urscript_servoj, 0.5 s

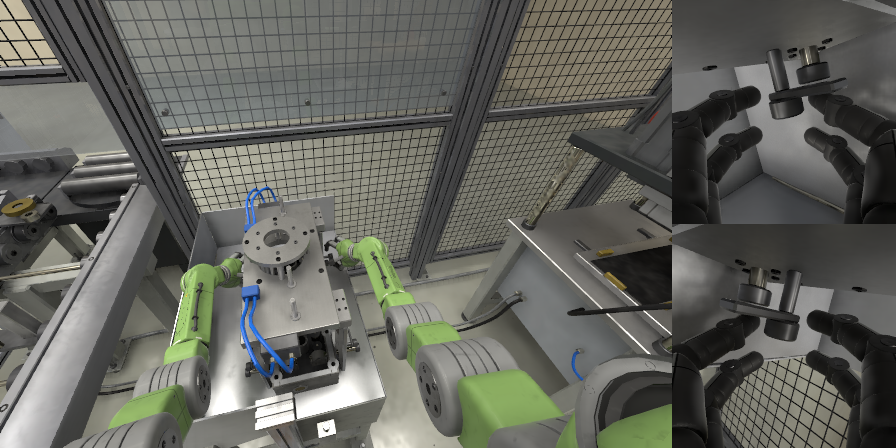R joints 2 46 -9 42 48 -48 -35, 786 -132 32, 64 35 -68, 62 28 73, 35, tips 19 -26 147, 18 25 146, -18 26 146, -18 -26 146. L joints 7 39 -5 49 46 -52 -31, 774 186 33, 67 -30 -68, -64 24 -73, 36, tips 19 26 146, 18 -26 146, -18 -26 146, -18 26 147. Torso joints 604. Base. Head -11 42. Camera 118 -15 800, 73 -14 -67, -18 -98 0
servoj([0.0434, 0.7986, -0.1601, 0.7298, 0.8345, -0.8343, -0.6084]) # right
rq_move(184) # right
set_thumb([0.019, -0.026, 0.147]) # right
set_index([0.018, 0.025, 0.146]) # right
set_middle([-0.018, 0.026, 0.146]) # right
set_ring([-0.018, -0.026, 0.146]) # right
servoj([0.1218, 0.6809, -0.0932, 0.8523, 0.8110, -0.9091, -0.5327]) # left
rq_move(183) # left
set_thumb([0.019, 0.026, 0.146]) # left
set_index([0.018, -0.026, 0.146]) # left
set_middle([-0.018, -0.026, 0.146]) # left
set_ring([-0.018, 0.026, 0.147]) # left
set_torso([0.604])
set_base([0.000, 0.000, 0.0000])
set_head([-0.1846, 0.7346])

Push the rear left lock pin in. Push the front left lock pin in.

servoj([0.0742, 0.4394, 0.0286, 1.2185, 0.6790, -1.2320, -0.0879]) # right
rq_move(182) # right
set_thumb([0.018, -0.026, 0.147]) # right
set_index([0.018, 0.026, 0.146]) # right
servoj([0.1533, 0.3641, 0.0897, 1.2552, 0.6833, -1.2611, -0.0769]) # left
set_thumb([0.018, 0.026, 0.147]) # left
set_index([0.018, -0.026, 0.147]) # left
set_head([-0.1861, 0.7350])
